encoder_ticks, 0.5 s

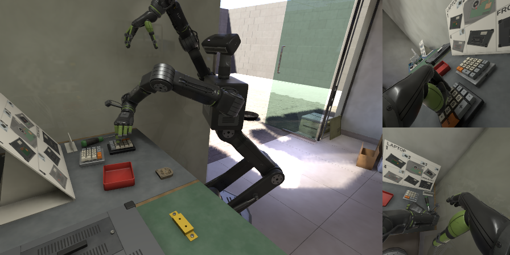R joints 148 -16 -95 35 -69 100 -129, 425 114 449, 0 0 -100, 100 0 0, 96, tips 15 -12 123, 21 106 124, 4 106 125, -13 107 122, -28 104 102. L joints 113 10 -132 83 86 -106 150, 533 222 50, 10 35 -93, -3 -94 -35, 0, tips 21 -44 80, 17 -48 125, 6 -44 74, -10 -40 66, -23 -39 60. Torso joints 309. Base. Camera 331 1082 456, -13 -92 -37, -99 12 4
3733,1871,966,2445,1258,3191,584,96,15,-12,123,21,106,124,4,106,125,-13,107,122,-28,104,102,3333,2159,546,2993,3030,845,3753,0,21,-44,80,17,-48,125,6,-44,74,-10,-40,66,-23,-39,60,309,0,0,2048

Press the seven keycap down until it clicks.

3730,1868,964,2439,1257,3191,581,96,15,-12,123,21,106,124,4,106,125,-13,107,122,-28,104,102,3313,2156,541,2986,3021,853,3762,0,22,-44,81,16,-48,125,7,-44,74,-10,-40,67,-22,-39,60,309,0,0,2048
